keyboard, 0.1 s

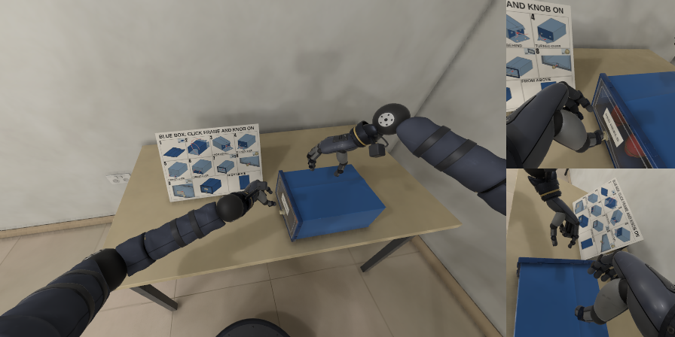R 231 432 425, 3 100 -1, -91 3 42, 60, tips 15 10 124, 21 84 125, 4 84 125, -13 85 122, -27 87 109. L 65 556 408, 69 71 12, 17 0 -99, 21, tips 15 -21 124, 15 -72 126, 7 -43 74, -10 -40 66, -21 -39 60. Base. Head 0 45. Camera 695, 0 71 71, 100 0 0

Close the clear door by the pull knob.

L> a10 r9 s9 z2 thumb 0 2 0 index 0 -1 0
